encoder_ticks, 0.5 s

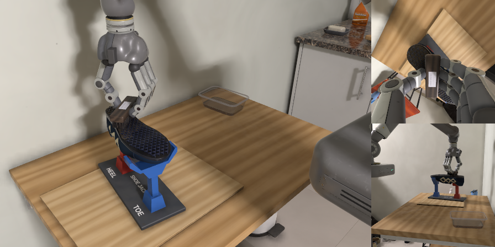R joints -42 33 -17 91 -7 67 142, 579 292 238, 2 1 -100, -75 -66 -2, 28, tips 0 -28 176, 30 23 178, 0 23 177, -30 24 177. Torso joints 782. Base. Camera -90 613 588, 70 -52 -49, -60 -80 -1
1568,2425,1850,3081,1968,2805,3664,28,0,-28,176,30,23,178,0,23,177,-30,24,177,782,0,0,2048

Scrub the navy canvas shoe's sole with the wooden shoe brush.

1616,2489,1853,2957,1949,2881,3611,13,0,-4,166,30,10,173,0,8,171,-30,14,174,783,0,0,2048
